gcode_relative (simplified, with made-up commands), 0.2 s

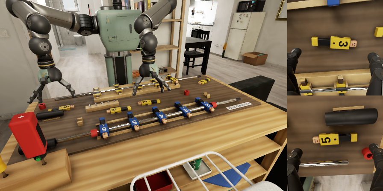R 520 -421 86, 0 0 -100, 0 -100 0, 126, tips 0 -73 145, 23 102 129, 0 72 147, -23 101 131. L 617 4 83, 0 0 -100, -18 -98 0, 126, tips 0 73 145, 23 -102 129, 0 -72 147, -23 -102 129. Base. Camera 1250 -247 424, -83 29 -47, 34 94 -2

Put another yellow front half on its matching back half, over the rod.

T1 G91 G1 X-0.7 Y0.2 Z-4.1 A-0.1 B-0.2 C0.0 S126.1
T2 G91 G1 X-0.3 Y0.7 Z-3.9 A0.0 B0.0 C0.0 S125.9
